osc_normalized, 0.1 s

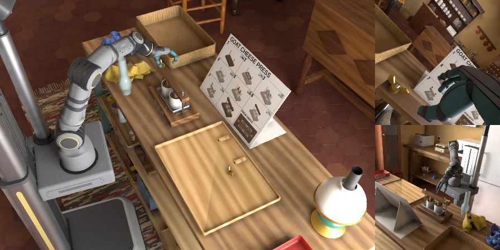R 494 264 1008, 19 2 -98, 97 12 19, 55, tips 19 12 104, 18 91 103, 4 68 105. Camera 150 -1021 2084, 22 63 -74, 95 -32 1

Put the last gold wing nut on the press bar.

[0.031, -0.145, 0.000, 0.000, 0.013, -0.013, -0.40, -0.007, -0.004, 0.000, -0.001, -0.006, 0.001, 0.000, 0.000, 0.000]
